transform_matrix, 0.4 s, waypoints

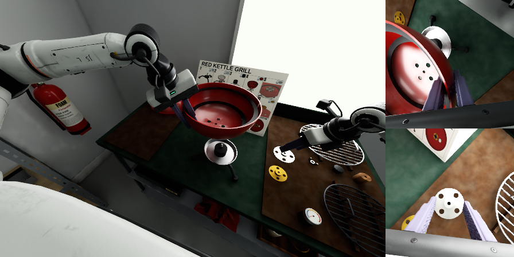R 576 -252 65, 30 17 -94, 48 -88 0, 61. L 456 140 193, 24 -30 -92, -55 74 -38, 20. Base. Camera 147 27 501, 66 23 -72, 33 -94 0
right matrix: 0.824 0.480 0.300 0.576 0.449 -0.877 0.169 -0.252 0.344 -0.005 -0.939 0.065; gripper: 0.061
left matrix: -0.798 -0.553 0.240 0.456 -0.603 0.741 -0.296 0.140 -0.014 -0.380 -0.925 0.193; gripper: 0.020
base: 0.000 0.000 0.000

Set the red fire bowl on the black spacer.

right matrix: 0.828 0.469 0.308 0.575 0.440 -0.883 0.162 -0.252 0.347 0.002 -0.938 0.066; gripper: 0.062
left matrix: -0.803 -0.540 0.252 0.412 -0.596 0.736 -0.322 0.106 -0.011 -0.409 -0.913 0.166; gripper: 0.000
base: 0.000 0.000 -0.001
